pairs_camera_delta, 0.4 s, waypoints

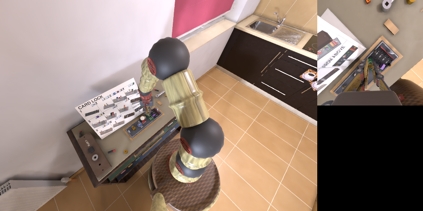R -83 50 953, 0 54 84, 100 4 -2, 10. Base. Camera 901, 0 -54 -84

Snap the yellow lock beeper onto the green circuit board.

position x=+0 y=+1 z=+2 rotation rx=+0.0 ry=+0.0 rz=+0.3 grip=-10 | base forward=+0 left=+0 turn_left=+0.0
